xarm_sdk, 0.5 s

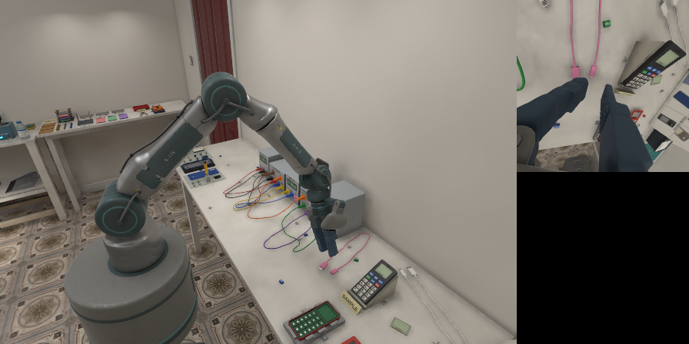R 573 -252 95, 2 -38 -93, 2 -93 38, 26. Base. Camera 43 -778 776, 41 78 -47, 87 -49 -5
arm.set_servo_cartesian([572.9, -252.1, 95.1, 157.8, -0.3, 1.6])
arm.set_gripper_position(241)
base.move(0.0, 0.0, 0.0)

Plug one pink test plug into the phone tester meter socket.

arm.set_servo_cartesian([596.1, -253.9, 45.5, 157.5, -0.8, 2.6])
base.move(-0.1, -0.2, 0.0)
